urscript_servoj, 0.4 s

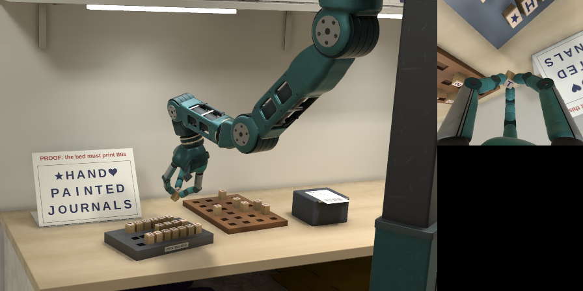R joints 13 37 64 -15 -111 -18, 606 -161 97, 45 -16 -88, 89 12 44, 17, tips 0 -17 152, 14 8 152, -15 9 152. Torso joints 751. Base. Camera -545 1348 649, 55 -81 -22, -82 -57 5
servoj([0.2354, 0.6513, 1.1107, -0.2651, -1.9327, -0.3224])
rq_move(225)
set_thumb([0.000, -0.017, 0.152])
set_index([0.014, 0.008, 0.152])
set_middle([-0.015, 0.009, 0.152])
set_torso([0.751])
set_base([0.000, 0.000, 0.0000])

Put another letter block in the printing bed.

servoj([0.2160, 0.6401, 1.1489, 0.2593, -1.9313, 0.5199])
rq_move(250)
set_thumb([0.000, -0.012, 0.150])
set_index([0.007, 0.004, 0.149])
set_middle([-0.008, 0.005, 0.149])
set_base([0.000, 0.000, 0.0003])
